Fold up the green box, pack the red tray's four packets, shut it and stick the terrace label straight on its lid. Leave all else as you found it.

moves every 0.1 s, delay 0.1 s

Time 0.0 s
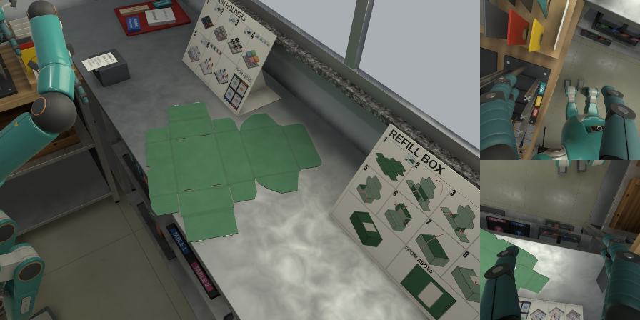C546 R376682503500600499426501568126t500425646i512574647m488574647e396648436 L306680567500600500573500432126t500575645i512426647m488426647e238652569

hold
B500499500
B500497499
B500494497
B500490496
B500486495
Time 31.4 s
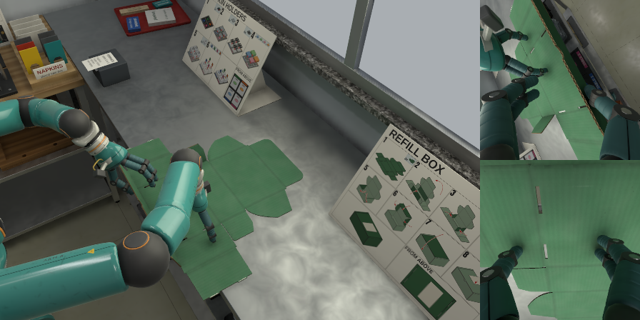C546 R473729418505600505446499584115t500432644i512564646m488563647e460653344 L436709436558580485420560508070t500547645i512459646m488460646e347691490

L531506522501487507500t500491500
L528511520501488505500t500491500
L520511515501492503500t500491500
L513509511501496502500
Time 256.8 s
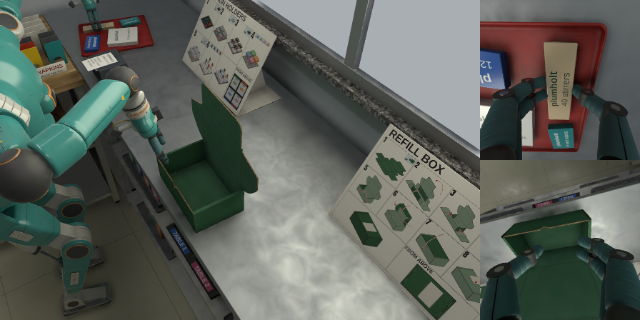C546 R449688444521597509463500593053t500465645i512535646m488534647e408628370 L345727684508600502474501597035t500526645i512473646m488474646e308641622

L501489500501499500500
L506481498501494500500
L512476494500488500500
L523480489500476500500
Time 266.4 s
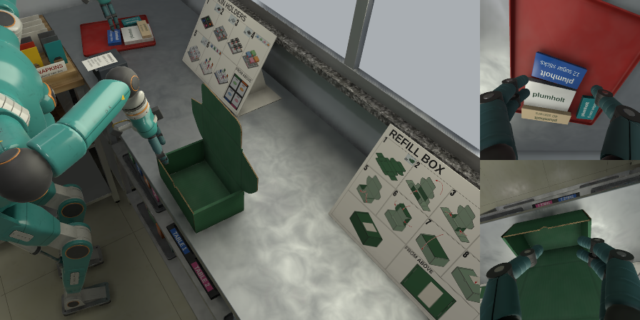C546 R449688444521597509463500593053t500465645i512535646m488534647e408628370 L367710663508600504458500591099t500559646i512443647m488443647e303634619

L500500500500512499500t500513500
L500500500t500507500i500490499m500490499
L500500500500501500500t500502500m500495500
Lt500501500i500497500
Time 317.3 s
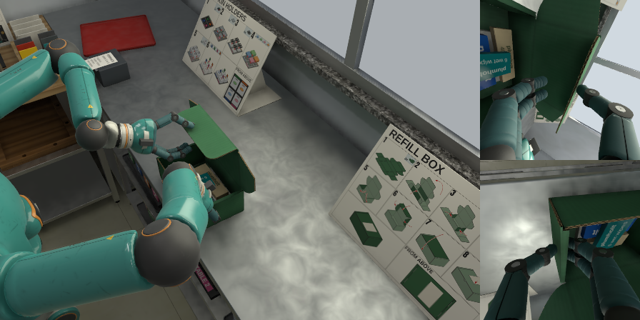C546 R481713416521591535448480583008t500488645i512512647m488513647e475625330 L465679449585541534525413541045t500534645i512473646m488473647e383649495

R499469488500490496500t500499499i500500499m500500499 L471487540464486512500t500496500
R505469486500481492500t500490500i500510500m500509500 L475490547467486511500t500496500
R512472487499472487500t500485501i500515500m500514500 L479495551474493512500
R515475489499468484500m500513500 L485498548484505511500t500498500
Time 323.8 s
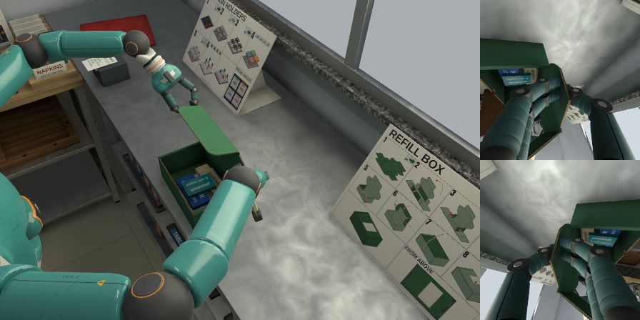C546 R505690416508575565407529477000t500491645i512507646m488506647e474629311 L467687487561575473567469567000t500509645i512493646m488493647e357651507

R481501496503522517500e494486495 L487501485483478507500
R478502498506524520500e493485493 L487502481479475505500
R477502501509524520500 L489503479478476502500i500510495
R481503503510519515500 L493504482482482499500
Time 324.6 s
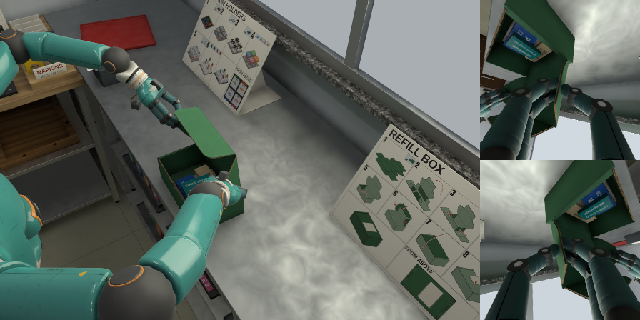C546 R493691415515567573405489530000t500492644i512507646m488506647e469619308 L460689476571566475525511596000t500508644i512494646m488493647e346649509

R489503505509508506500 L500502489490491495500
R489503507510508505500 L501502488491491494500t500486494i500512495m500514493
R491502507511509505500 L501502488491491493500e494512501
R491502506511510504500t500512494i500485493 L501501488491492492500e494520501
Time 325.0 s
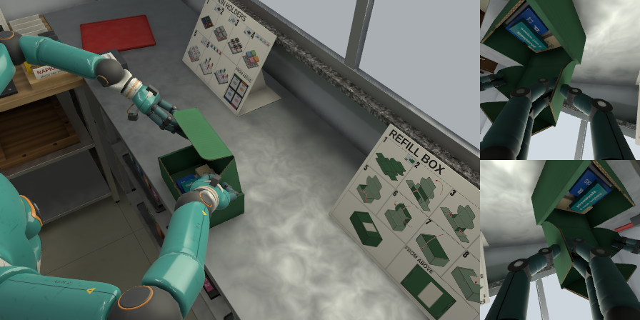C546 R489692418520559579411476540000t500493644i512509647m488506647e471626304 L460690472578558477512523597000t500507644i512493646m488493647e343650509

R491502507511509504500 L502502488491492492500e495523501
R492502508511508503500 L503501488491492492500
R493504505510504501500 L501503490494495492500t500488494i500514493m500516492
R492506501509500497500t500511496m500483491 L497505492498500491500
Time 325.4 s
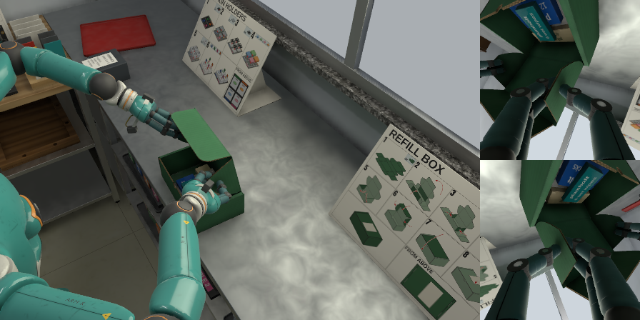C546 R486692420528548583419466547000t500493643i512509647m488507648e473639301 L460690468586547480503534594000t500507644i512492647m488492647e341658509

R489512498509495493500 L493511492502505489500
R486519495510492490500 L489518491504508485500
R485524494511491489500 L488523490504509484500
R485527495511490489500 L489526490504509485500
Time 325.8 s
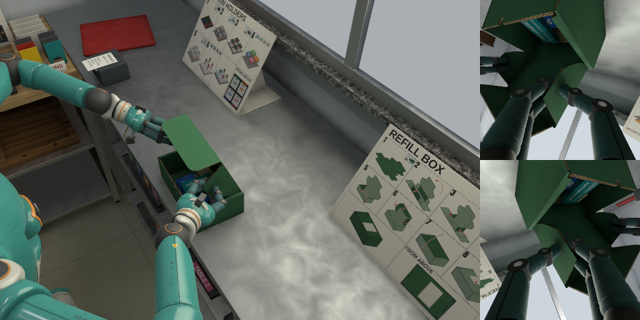C546 R482697418528534590413470539000t500493644i512508647m488508648e473651296 L456696467592532477513529595000t500508643i512492647m488492647e335668509

R487525497509492492500 L493524491503508488500
R490521499506494496500i500487493m500482491 L495520492502506492500t500488496
R493514501503495499500t500506498i500494497m500491497 L498513493500505496500t500494498i500507497m500508497
R495509501t500501499i500501500m500500501 Lt500499500i500499500m500501500
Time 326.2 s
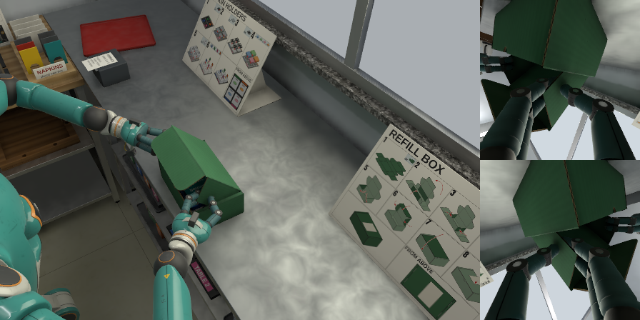C546 R479704416526520594407479530001t500490644i512508647m488509648e470668291 L453703465594519472524520595000t500509644i512492647m488491647e328683505

R496505502t500500499i500502500m500501500 Lt500501500i500498500m500499500
Rt500499500i500503500m500502500 Lt500502500i500497500m500498500
Rt500498500i500504500m500503499 Lt500503499i500497499m500497499
Rt500496500i500506499m500506498
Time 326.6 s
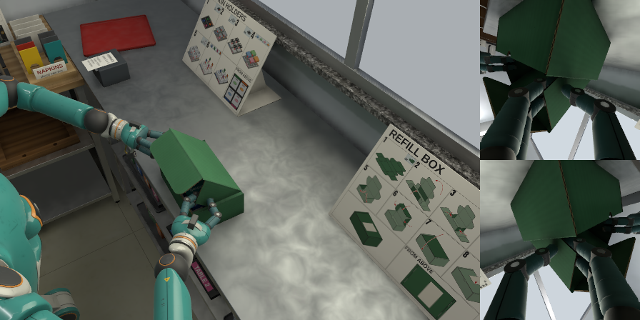C546 R478706416523520595407478528007t500488644i512511648m488512649e469671290 L453704464594519470526522594006t500511644i512488648m488488648e328684505

Rt500494501m500505498 Lt500502500
Ri500501500m500501499
R499500498t500494501i500501500m500501500 L498500499t500504501i500497500m500497500
R496499495t500493501i500502500m500501500 L494500499t500506502
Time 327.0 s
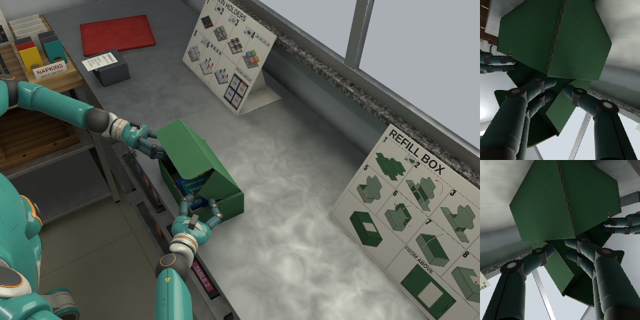C546 R478706416522520595406477527016t500482645i512515647m488516647e469671290 L453704464593519469527522594011t500514643i512486647m488487647e328683505

R492497489499499501500t500493501i500503500m500502500 L486498499500500502500t500510502i500496500m500496500
R489494481496499502500t500495500 L478494500500501505500i500498500
R489490475492498504500t500499500i500505500m500504500 L474489502501502508500t500509501i500495500m500495500
R491486474489497505500t500502500 L473487505501503512500t500501500m500496499
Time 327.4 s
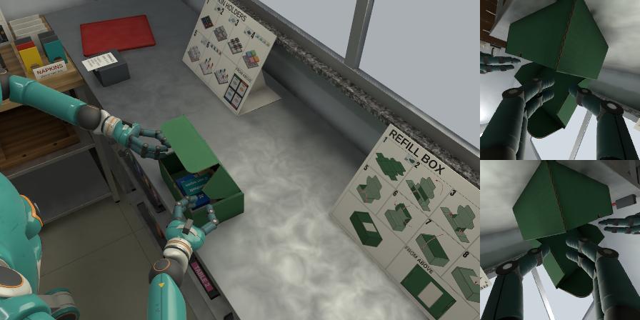C546 R474704410521525595407476527026t500475646i512518647m488518647e467667286 L446702463592524468526523594024t500523646i512483647m488483647e324678506

R494486476489497506500t500501500i500504500m500504500 L476487507500503513500i500495500m500495500
R497490482492498505500m500503500 L483490507500502510500m500497500
R498494488495498503500 L488493505500502506500m500498500
R499497494497499502500 L493497503500501503500
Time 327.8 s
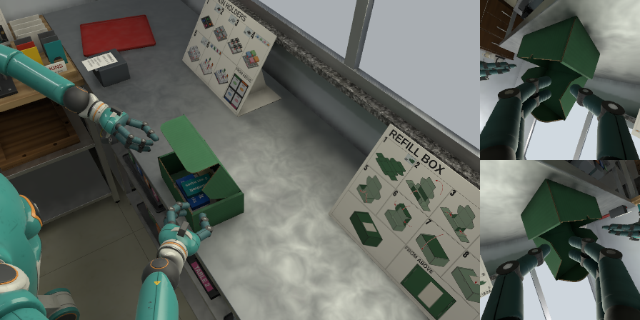C546 R471700401515539591408473527029t500476646i512522647m488522647e463648280 L437698466586538466526526593029t500524645i512478647m488478647e320652508

hold
hold
hold
hold
hold
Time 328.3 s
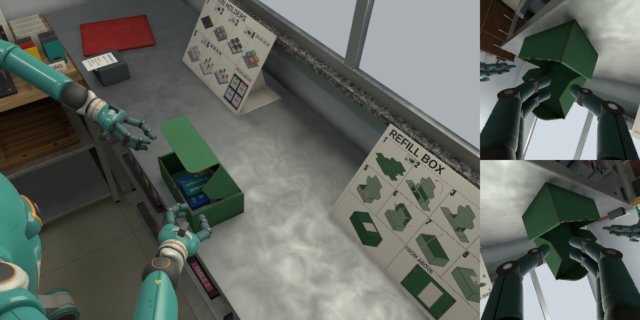C546 R471699400514540590408472527029t500476646i512522647m488522647e462645279 L436698466585539465526527593029t500524645i512478647m488478647e320646507

hold
L500500499
hold
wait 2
R501500499498499501500 L501499499501501502500t500501500i500498499m500498500
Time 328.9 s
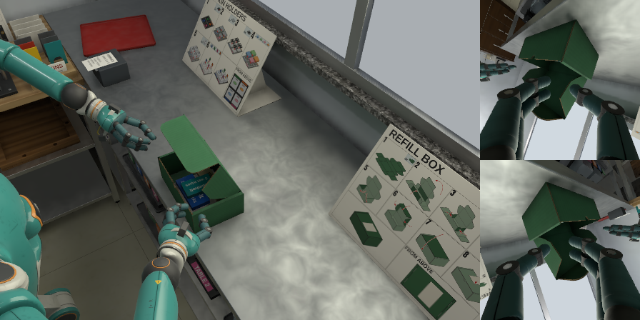C546 R471699400514540590408472527029t500476646i512522647m488522647e462645279 L436698466585539465526527593029t500524645i512478647m488478647e320646507

R503500498496499502500 L501496499503502503500
R504500498495499502500 L500492501504501502500
R504501498495499502500 L499494501503501502500
R503501498496499503500 L500495500502501502500
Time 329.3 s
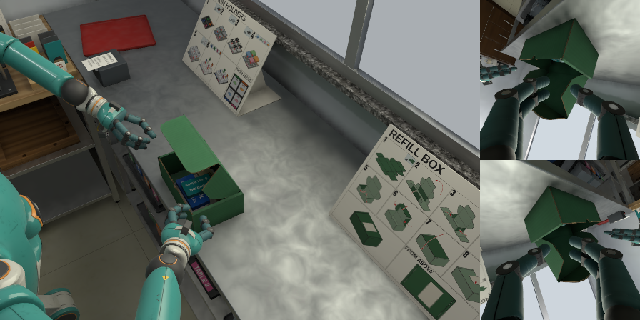C546 R472699400512546588408471527029t500476646i512522647m488522647e463642280 L436696466583543465526524593032t500525645i512476646m488476647e322640507

R504501497496499503500 L501494499503502502500
R504501497495499503500 L500494501503501503500
R503499498 L499494503503500502500
hold
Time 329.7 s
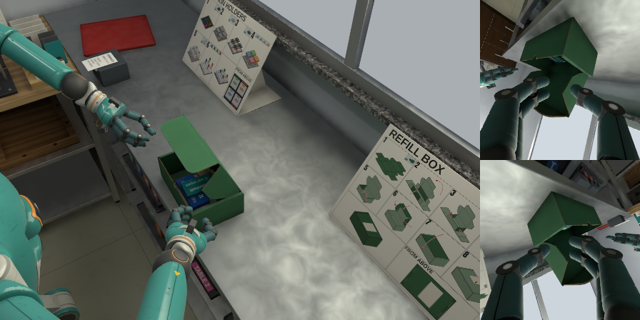C546 R474700398509551585409469528029t500476646i512522647m488522647e463636282 L436693467581547466527521594032t500525645i512476646m488476647e325631505

hold
hold
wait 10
Le500500500
Le500501500
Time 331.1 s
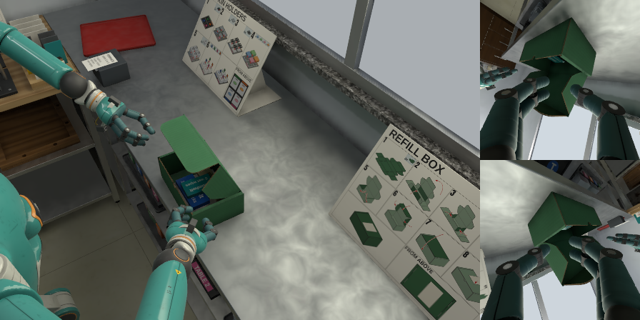C546 R474700398509552585409469528029t500476646i512522647m488522647e463635283 L436693467581548466527520594032t500525645i512476646m488476647e325630505

Re500502499 Le500501500
Le499501500
Le502497499
Le501496499
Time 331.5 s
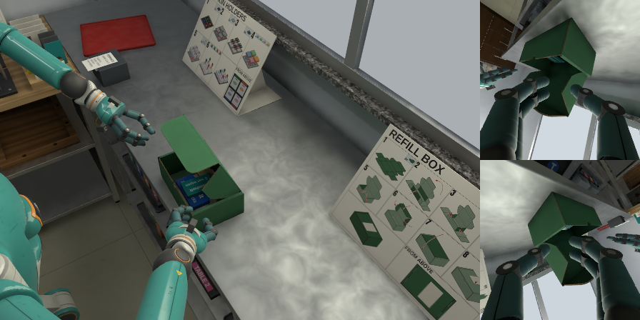C546 R474700398509552585409469528029t500476646i512522647m488522647e463635283 L436693467581548466527520594032t500525645i512476646m488476647e325630505

Le499502500
L500500500e501499500
Le498504501
Re500504498 Le498505501
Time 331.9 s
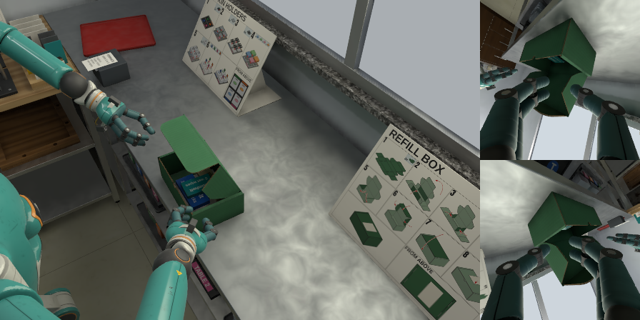C546 R474700398509552585409469528029t500476646i512522647m488522647e462635283 L436693467581548466527520594032t500525645i512476646m488476647e325629505

Re500507497 Le502497499
Le498503501
Re500507497 Le498504501
Re500509496 Le498504501
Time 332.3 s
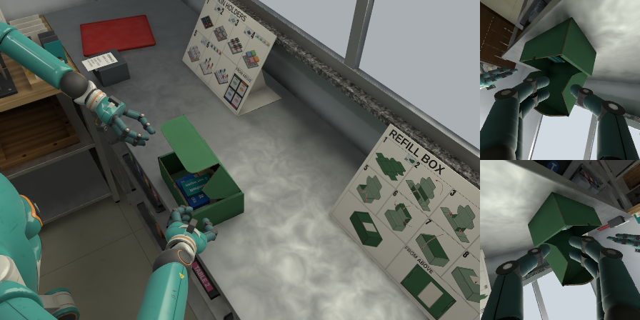C546 R474700398509552585409469528029t500476646i512522647m488522647e462637282 L436693467581548466527520594032t500525645i512476646m488476647e325629505

Re500509496 Le498504501
Re500508497 Le502497499
Re500508497 Le498504501
Re500509497 Le501498500
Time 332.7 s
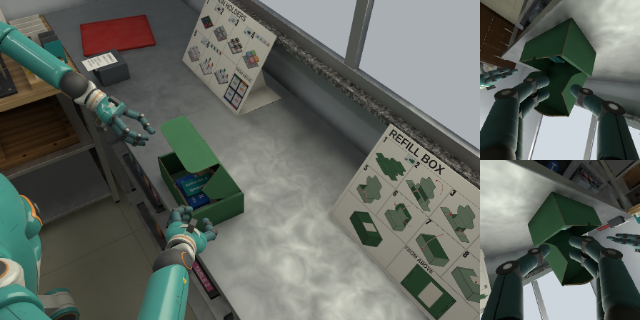C546 R474700398509552585409469528029t500476646i512522647m488522647e462641280 L436693467581548466527520594032t500525645i512476646m488476647e325629505

Re500510497 Le498505501
Re499510497 Le501497500
Re499510497 Le498505501
Re499511497 Le501498500
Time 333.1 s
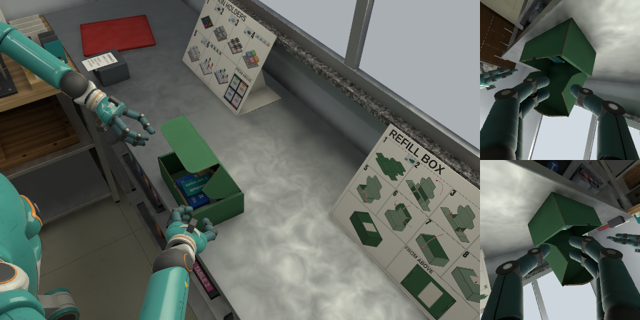C546 R474700398508552585409469528029t500476646i512522647m488522647e462644279 L436693467581548466527520594032t500525645i512476646m488476647e325629505

Re499512497 Le498505501
Re499513497 Le501498500
Re499514497 Le501497500
Re499515496 Le501499500
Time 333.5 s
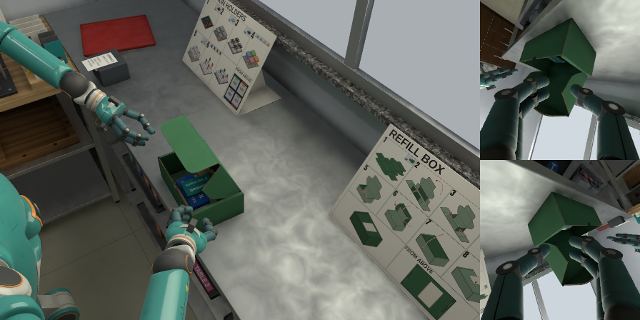C546 R474700398508552585409469528029t500476646i512522647m488522647e461649277 L436693467581548466527520594032t500525645i512476646m488476647e325629504

Re498517496 Le500501500
Re498520496 Le499501500
Re497523497 Le500500500
R501500500e497526497 Le500500500
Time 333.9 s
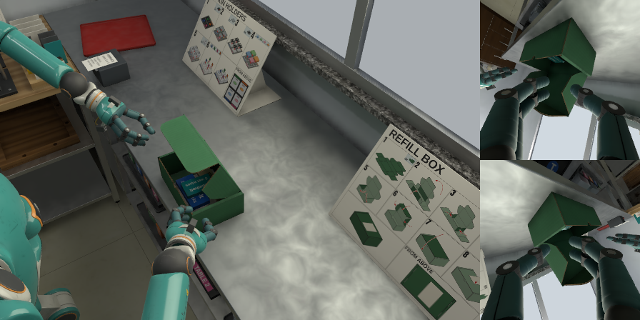C546 R474700398508552585409469528029t500476646i512522647m488522647e461657276 L436693467581548466527520594032t500525645i512476646m488476647e325629504

R505501499497501504500t500496500i500505500m500504500e500520501 L501494500503502503500t500503500i500497500m500497500e514469491
R511503498491502511500e506512509 L502483501509506507500e498493497
R516503498487501516500e512506516 L503471503514508510500t500503500e492500499
R517505500485502518500m500502500 L500467500517512514500t500503500i500498500m500498500e495502500
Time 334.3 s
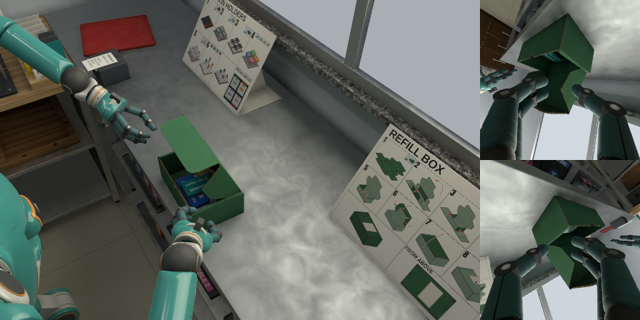C546 R477701397504560580413463532036t500473646i512526647m488525647e461665276 L437691468579553470526515595037t500527646i512473646m488474647e327624503

R522505503484507525500t500492500i500508500m500509500 L509457492520519514500e517487497
R528508507482514532500t500498500i500502500m500503500 L525459490522520511500t500502500i500498500m500498500e542474493
R526512513481516532500t500491500i500509500m500510500 L539464488523521509500e558469488
R520513517481515527500t500498500i500502500m500502500 L544466486523522507500t500501500m500498500e563471482
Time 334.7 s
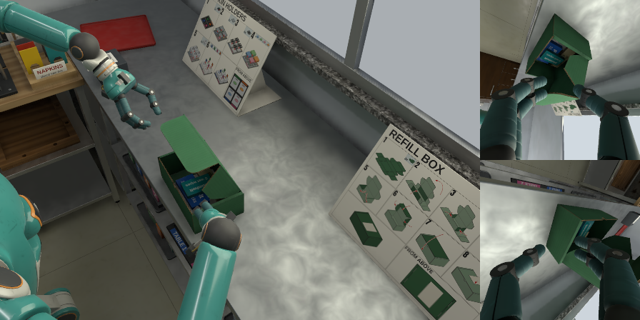C546 R487704399486575564438443554045t500468646i512530647m488531647e469668289 L443675466560574471549494587041t500530646i512472646m488472647e334620502

R508516521487511517500t500490500i500510500m500510500 L545469484521522506500t500501500i500499500e564476477
R497518522493506508500 L544471482519522507500e564481472
R493517517 L540480476516518507500e559485468
R496515509 L536493469513512506500e554489465
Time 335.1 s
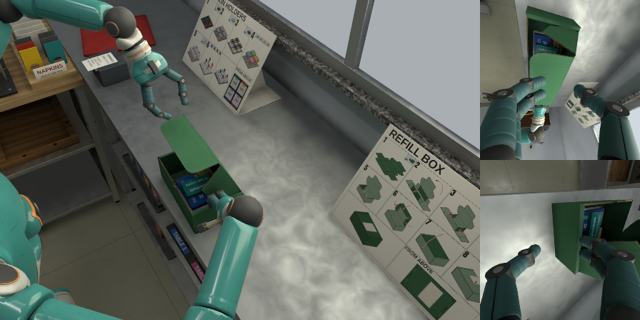C546 R489711407476581554460441570063t500460646i512539647m488539647e475672306 L462662458543587478576478561043t500530646i512471646m488470647e361610492

R498512503500500500500 L531505463510506505500e547492464
R499507501 L526512459509501504500e540493464
R499506501 L519519466507499503500e531498471
Ri500498500 L512522477504499501500e520501481
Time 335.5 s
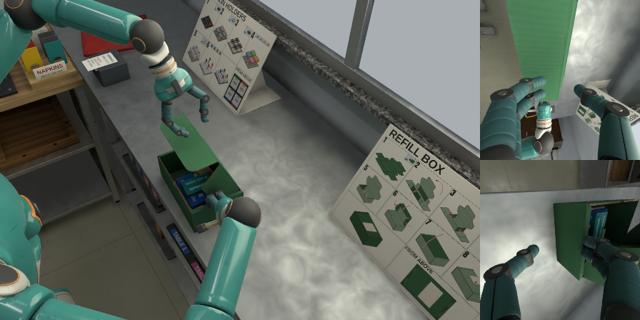C546 R488714409476580554460441570067t500458646i512543647m488541647e475675308 L474665442535593489582476551043t500531646i512471646m488470647e382606477

R499505501 L502524487502499499500
Ri500497500 L494523492
Ri500496500m500499500 L490523494501499497500
L488524495502499497500
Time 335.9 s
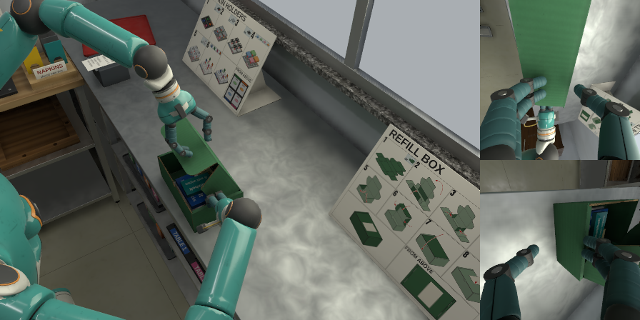C546 R488715409476580555460440570067t500458646i512543646m488542647e475675308 L474675436535593492581473552043t500531646i512472646m488470647e387606472

Ri500496500m500498499 L489524495502500496500i500498501e496495499
R499504500i500495500 L491525496502500496500
L493526497503499495500
L496527498503499495500
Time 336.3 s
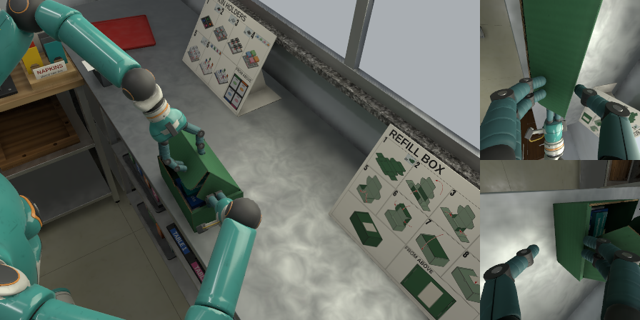C546 R488715409476580555460440570067t500458646i512543646m488541646e475675308 L469685434541591495579467552044t500531646i512470647m488470647e385605473

Ri500494501 L497527499503499495500e506507501
L497527499503499494500i500499501e507512505
Rm500499501 L496525498505499492500e507512504
Ri500493501 L493523496506498491500t500503500i500497500m500496500e508512502
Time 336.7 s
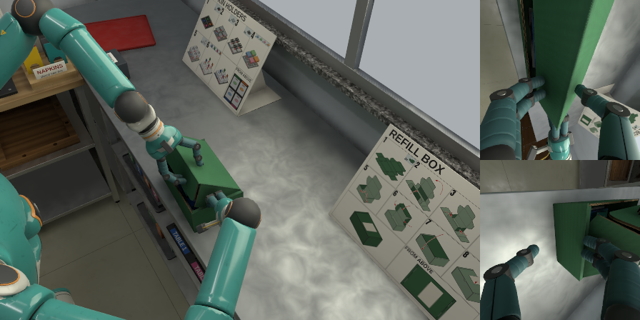C546 R488714409476580555460440570067t500458646i512543646m488541646e475675308 L468696434549587500575458551046t500532646i512468647m488470647e387607472

R501498496 L492518492503497497500t500504500i500497500m500495500e509508497
R503491490498500498500t500500499i500496500m500499500 L492514489499496507500i500497499e510505493
R503481478496500495500t500504499m500497499 L492513490494497517500t500506499i500495499m500494499e510516502
R501473465493500493500t500502500i500499500m500498500 L491514491490500524500i500497499m500496499e510527511
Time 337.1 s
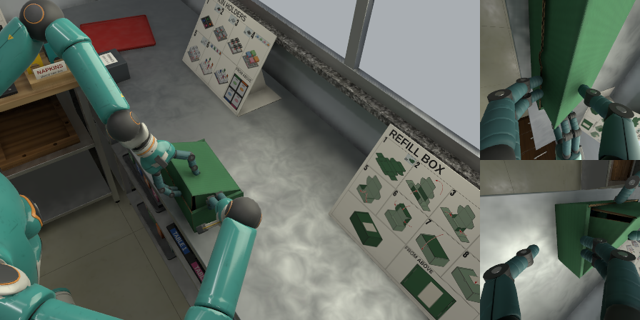C546 R489712406477582553459442571064t500458646i512539647m488540647e475674307 L464703431548588505573457553056t500538646i512465647m488465647e391610471

R495471454490500489500t500503500i500497500m500497500 L492513493489501522500i500498500m500498500e509527511
R490474446487500486500i500498500 L494512495491502516500t500499500e507521507
R487476441485500485500t500504500i500497500m500497500 L495510497495501509500
R487476441484500485500t500502500 L497507499t500495501
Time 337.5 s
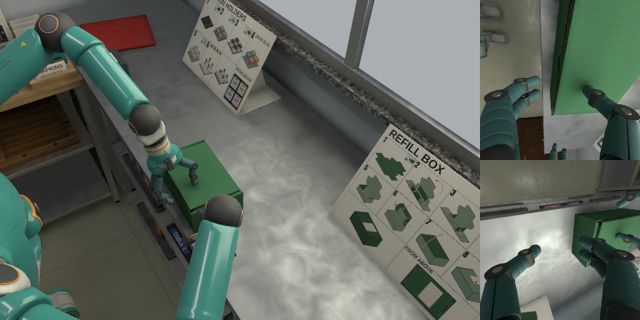C546 R486701385493592540451462579059t500461645i512537647m488537647e472660293 L461708428523597493582485556064t500544645i512462647m488462647e394620475

R487476443484500485500t500504500i500496500m500497500 L499499499t500494501
R487477445484500485500t500501500i500498500 L500492500499500501500
R490482456487500488500t500503500i500497500m500498500 L498482503499498501500t500495500
R493487469491500492500t500500501i500500499m500499500 L495476508499495501500t500497500i500503500m500503500
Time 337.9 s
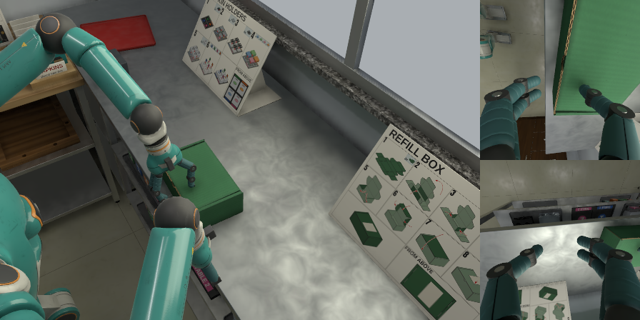C546 R481691361515597518446493584053t500464645i512534647m488535647e461643279 L460706428521597492582487556059t500538646i512462647m488462647e394621475

R497494484t500499500i500501500 L486478519499488501500t500496500e480483510
R499498495498500499500t500499500i500501500 L477483531498480502500e471482516
L470487541498473503500i500502500m500502500e464484521
L465490546498469503500t500492498i500507499m500507499e459487523
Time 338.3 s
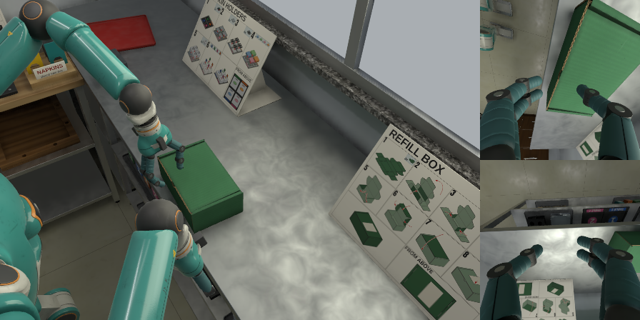C546 R480689355520597512446501584053t500464646i512534647m488534647e456636274 L453698438520598494567490573053t500535646i512465647m488465647e386614480

L463491548498467502500t500495500i500505500m500505500e456489522
L463492548498467501500t500495500i500505500m500505500e453492521
L464491549498467501500t500497500i500504500m500504500e452498521
L464491549498467501500t500495500i500505500m500505500e451507522
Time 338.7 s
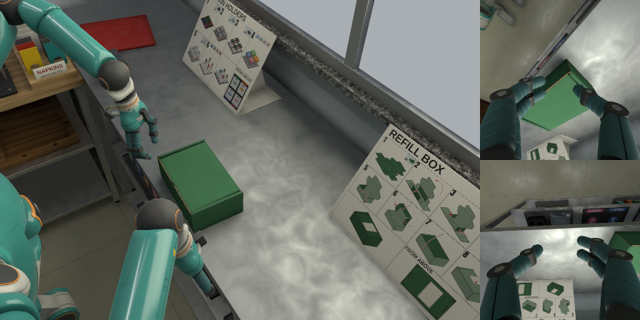C546 R480689355520597512446500584053t500464646i512534647m488534647e456637274 L438694459520598501526494596042t500529645i512470647m488470647e367610490

L463492548498468500500i500505500m500505500e450513521
L464492548498468500500t500496500i500505500m500505500e449517519
L465491547498468499500t500496500i500505500m500505500
L466493545499469499500t500496500i500505500m500505500
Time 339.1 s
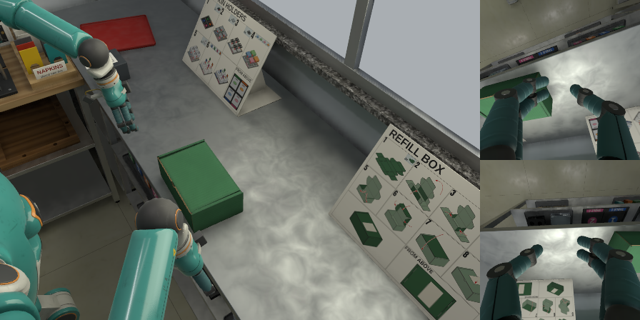C546 R480689355520597512446500584053t500464646i512534647m488534647e456637274 L422690480519598506478498597031t500524645i512476646m488476646e345614499

L473494536500476499500t500496500i500505500m500505500
L481496525500484500500t500497499i500502499m500502499
L491498513500491500500t500499500i500502500m500502500
Lt500496499i500503499m500503499
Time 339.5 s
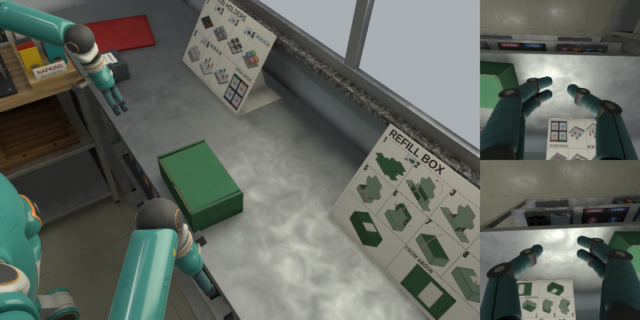C546 R480689355520597512446501584053t500464646i512534647m488534647e456637274 L412688494518598511448500586022t500520645i512480646m488481646e329620502

Lt500492497i500507498m500507498
Lt500499500i500501500m500501500
Lt500503501i500499501m500498501
hold
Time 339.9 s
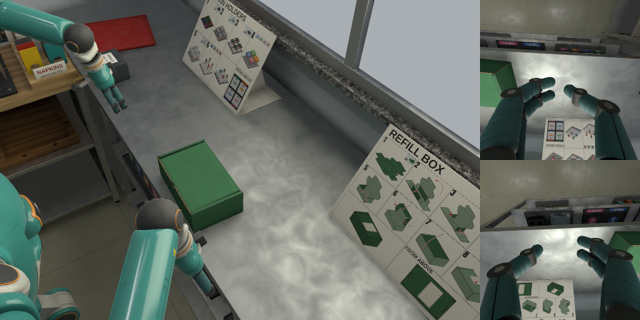C546 R480689355520597512446501584053t500464646i512534647m488534647e456637275 L412688494518598511447500585014t500515644i512484645m488484645e328620502

Li500498501m500498501
B501502499
B501506499
B502509498
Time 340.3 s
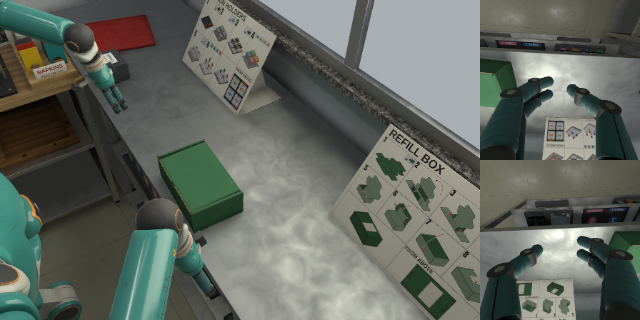C546 R480689355520597512446500584053t500464646i512534647m488534647e456637275 L412688494518598511447500585021t500519645i512482647m488481647e329620502

L499500501 B503512498
B504515497
B504517496
B505520495
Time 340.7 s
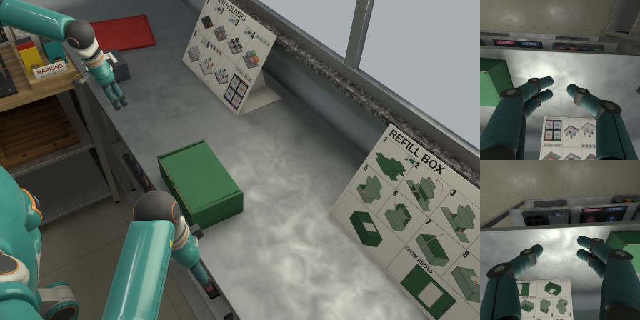C546 R478689360520597512447500585053t500464646i512534647m488534647e454637279 L411687499518598511448500585021t500519645i512482647m488481647e328620507

B505523495
B506525494
B507527494
B508530494
